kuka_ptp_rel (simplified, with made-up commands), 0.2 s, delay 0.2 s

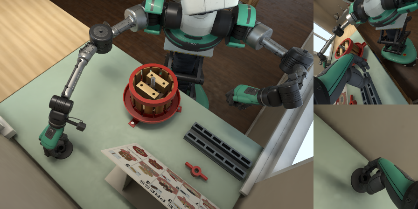R joints 112 41 -102 39 84 -54 26, 754 -468 24, -1 0 -100, 91 -40 -1, 31, tips 15 22 125, 24 67 126, 6 68 125, -10 40 66, -21 39 60. L joints 117 45 -75 77 131 -108 -76, 513 188 195, 1 0 -100, 54 84 1, 21, tips 15 -29 125, 24 -65 126, 7 -65 126, -10 -41 66, -21 -39 60. Torso joints 131. Base. Camera 975 -90 895, -50 -3 -87, -16 99 6

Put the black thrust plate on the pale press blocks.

R: PTP_REL {A1 -0.03, A2 -0.04, A3 0.02, A4 -0.09, A5 0.03, A6 0.01, A7 -0.06}
R: GRIP(13.3)
R: SET_thumb({thumb_x 0.9, thumb_y 7.6, thumb_z -0.9})
R: SET_index({index_x -0.8, index_y -0.1, index_z -0.8})
R: SET_middle({middle_x 0.0, middle_y 0.8, middle_z -0.7})
R: SET_ring({ring_x 0.0, ring_y 0.1, ring_z -1.2})
R: SET_little({little_x -0.4, little_y 0.0, little_z -1.3})
L: GRIP(21.6)
